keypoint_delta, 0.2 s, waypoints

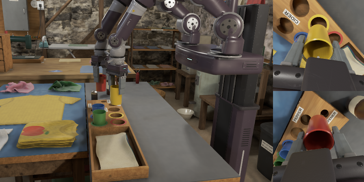R -175 314 1286, 0 100 0, 55 0 83, 58. L -80 322 1112, 0 100 0, 72 0 -69, 58. Base. Camera 486, 1 28 96, 100 -3 0

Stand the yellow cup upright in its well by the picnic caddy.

R500500500502500504497500496 L501520500498500503505500497 B500500500
